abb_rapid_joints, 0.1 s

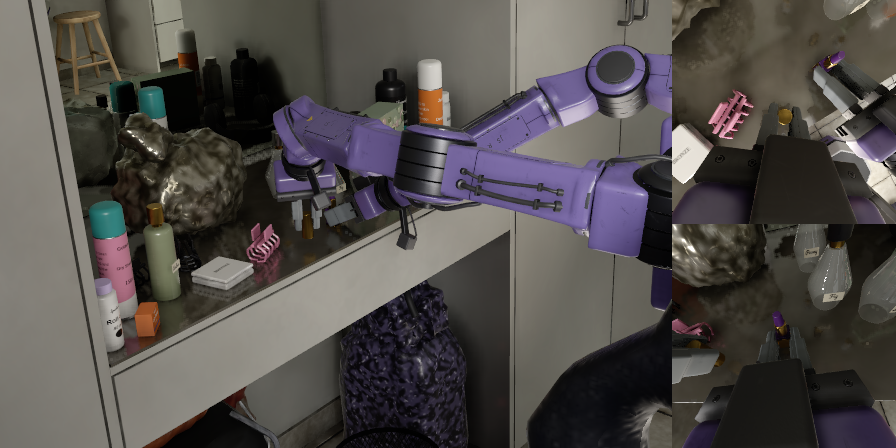R joints 97 -9 45 50 39 41 -91, 767 35 152, 88 7 -47, 8 -100 0, 19. L joints 95 14 71 37 -43 -70 -4, 747 131 181, 33 -29 -90, -66 -75 0, 19. Torso joints 631. Camera -332 1196 786, 64 -67 -38, -74 -67 -7
T_ROB_R: MoveAbsJ [97.2,-8.9,44.6,49.6,38.8,41.3,-90.9], vmax, fine, tool0;
T_ROB_R: g_MoveTo 19.0;
T_ROB_L: MoveAbsJ [95.5,13.7,71.3,36.9,-43.4,-70.2,-3.5], vmax, fine, tool0;
T_ROB_L: g_MoveTo 19.0;
Set_torso [630.7];

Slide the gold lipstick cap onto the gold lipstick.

T_ROB_R: MoveAbsJ [100.4,-5.2,45.3,57.4,34.4,37.6,-87.5], vmax, fine, tool0;
T_ROB_R: g_MoveTo 11.1;
T_ROB_L: MoveAbsJ [98.7,12.8,74.7,36.4,-43.6,-76.2,0.3], vmax, fine, tool0;
T_ROB_L: g_MoveTo 0.0;
